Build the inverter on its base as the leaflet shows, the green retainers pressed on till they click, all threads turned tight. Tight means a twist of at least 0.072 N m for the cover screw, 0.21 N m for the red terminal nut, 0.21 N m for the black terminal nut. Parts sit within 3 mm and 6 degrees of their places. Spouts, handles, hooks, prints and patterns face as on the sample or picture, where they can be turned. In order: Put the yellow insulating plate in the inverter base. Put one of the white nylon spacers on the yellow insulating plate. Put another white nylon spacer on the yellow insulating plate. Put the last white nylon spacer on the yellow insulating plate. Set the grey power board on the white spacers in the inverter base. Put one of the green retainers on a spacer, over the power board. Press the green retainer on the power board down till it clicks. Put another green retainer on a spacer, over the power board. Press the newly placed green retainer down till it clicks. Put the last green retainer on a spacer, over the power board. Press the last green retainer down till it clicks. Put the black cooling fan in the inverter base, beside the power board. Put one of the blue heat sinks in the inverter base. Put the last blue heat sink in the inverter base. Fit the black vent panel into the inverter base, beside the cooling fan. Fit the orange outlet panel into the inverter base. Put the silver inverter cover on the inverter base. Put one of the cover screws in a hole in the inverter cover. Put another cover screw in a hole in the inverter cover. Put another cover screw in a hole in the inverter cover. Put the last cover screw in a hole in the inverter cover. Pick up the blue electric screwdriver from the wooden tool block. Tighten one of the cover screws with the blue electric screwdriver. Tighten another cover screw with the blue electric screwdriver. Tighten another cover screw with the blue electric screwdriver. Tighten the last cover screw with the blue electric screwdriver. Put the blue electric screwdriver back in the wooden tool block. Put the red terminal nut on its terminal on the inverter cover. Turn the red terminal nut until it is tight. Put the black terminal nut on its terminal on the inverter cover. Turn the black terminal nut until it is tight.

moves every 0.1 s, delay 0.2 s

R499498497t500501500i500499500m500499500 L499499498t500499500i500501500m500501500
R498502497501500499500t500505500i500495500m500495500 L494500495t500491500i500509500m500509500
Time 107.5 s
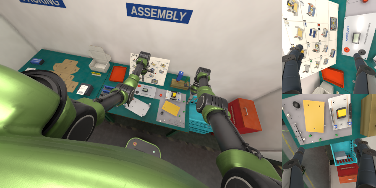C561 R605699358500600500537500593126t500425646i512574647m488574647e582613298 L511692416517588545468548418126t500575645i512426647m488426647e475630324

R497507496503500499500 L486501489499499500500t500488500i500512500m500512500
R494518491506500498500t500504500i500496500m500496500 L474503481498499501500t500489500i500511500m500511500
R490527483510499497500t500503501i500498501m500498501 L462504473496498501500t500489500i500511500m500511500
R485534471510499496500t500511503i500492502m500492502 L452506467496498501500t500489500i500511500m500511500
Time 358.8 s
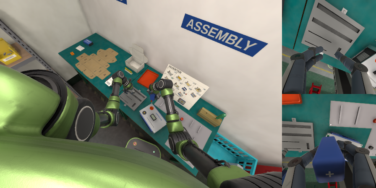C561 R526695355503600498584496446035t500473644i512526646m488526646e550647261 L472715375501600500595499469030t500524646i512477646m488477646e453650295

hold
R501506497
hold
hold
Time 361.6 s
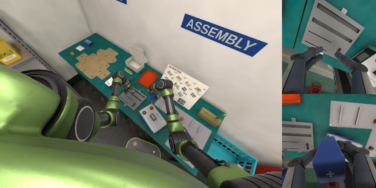C561 R526696355503600498585496447036t500474644i512526646m488527646e550647261 L472715375501600500595499469030t500524646i512477646m488477646e453650295

R499501497500494500500
R500499498500493499500
R500495498500494499500
R501491498
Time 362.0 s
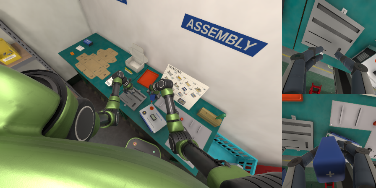C561 R526695354503600498587496452036t500473644i512526646m488526646e551647261 L472715375501600500595499469030t500524646i512477646m488477646e453650295

R501491498500498500500
hold
hold
hold
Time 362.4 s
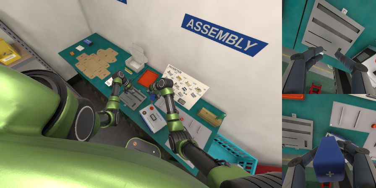C561 R526694354504600498590496456036t500473644i512526646m488526646e551647261 L472715375501600499595499469030t500524646i512477646m488477646e453650294

R500498499
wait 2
R497496496
R491494493
R481494486
R471495479501501501500
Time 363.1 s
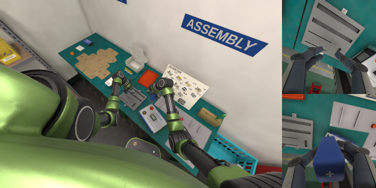C561 R526693354504600498590496456036t500473644i512526646m488526646e550647261 L472715375501600499595499469030t500524646i512477646m488477646e453650294

R460497471
R452497466501502501500
R450497465
R454497467
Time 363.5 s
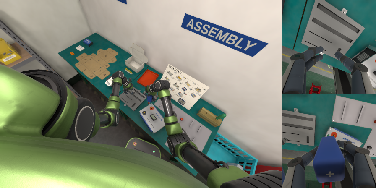C561 R517692348503600499589496455036t500473644i512526646m488526646e548649257 L472715375501600499595499469030t500524646i512477646m488477646e453650294

R464498473501501501500
R474498481
R485498488
hold
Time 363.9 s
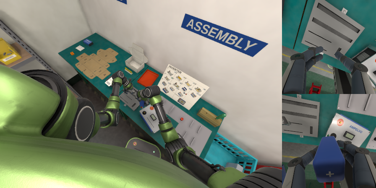C561 R502692338503600499589497454036t500473644i512526646m488526646e546650250 L472715375501600499595499469030t500524646i512477646m488477646e453650295

hold
hold
hold
R499501498
